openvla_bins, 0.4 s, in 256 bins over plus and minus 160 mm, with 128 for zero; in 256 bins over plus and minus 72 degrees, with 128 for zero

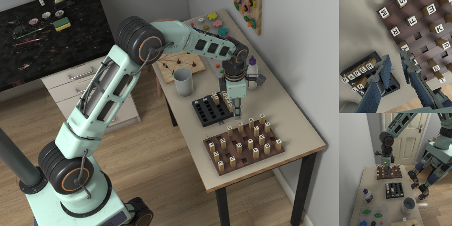R 236 -5 1305, 17 63 76, 2 77 -64, 22. Base. Camera 1126, -17 -62 -76

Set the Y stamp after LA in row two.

139 147 129 124 113 111 41 128 128 128
